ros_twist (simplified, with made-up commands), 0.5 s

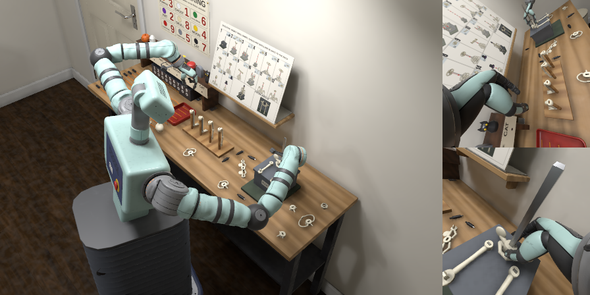R 617 -78 132, -21 33 -92, 83 55 1, 10, tips 13 24 104, 13 53 106, 5 38 54. L 404 425 250, 0 -1 -100, -82 57 0, 14, tips 13 -21 105, 13 -58 106, 6 -37 62. Base. Camera -156 -1137 1409, 31 66 -68, 91 -41 1

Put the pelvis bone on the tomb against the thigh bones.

right_twist: {linear: {x: 0.000, y: 0.001, z: -0.005}, angular: {x: 0.00, y: 0.00, z: 0.00}}
right_gripper: {position: 0.000}
right_thumb: {thumb_x: -0.001, thumb_y: -0.007, thumb_z: 0.003}
right_index: {index_x: -0.001, index_y: 0.008, index_z: 0.003}
right_middle: {middle_x: 0.000, middle_y: 0.000, middle_z: 0.000}
left_twist: {linear: {x: 0.000, y: 0.000, z: 0.000}, angular: {x: 0.00, y: 0.00, z: 0.00}}
left_gripper: {position: 0.014}
left_thumb: {thumb_x: 0.000, thumb_y: 0.000, thumb_z: 0.000}
left_index: {index_x: 0.000, index_y: 0.000, index_z: 0.000}
left_middle: {middle_x: 0.000, middle_y: 0.000, middle_z: 0.000}
cmd_vel: {linear: {x: 0.000, y: 0.000}, angular: {z: 0.000}}
